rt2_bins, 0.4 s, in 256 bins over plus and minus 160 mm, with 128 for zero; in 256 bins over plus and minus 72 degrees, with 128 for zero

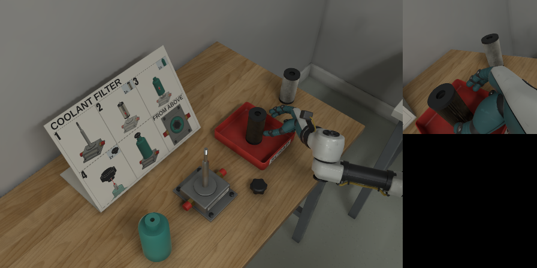R 512 -513 943, 83 -8 -55, -9 -100 0, 69, tips 15 5 125, 24 89 126, 6 89 125, -10 40 66, -21 40 59. Base. Camera 494 368 1945, 16 -61 -78, -96 -26 0

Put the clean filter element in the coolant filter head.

0 89 67 129 128 127 117 70 128 128 128 128 128 128 128 128 128 128 128 128 128 128 128 128 128 128
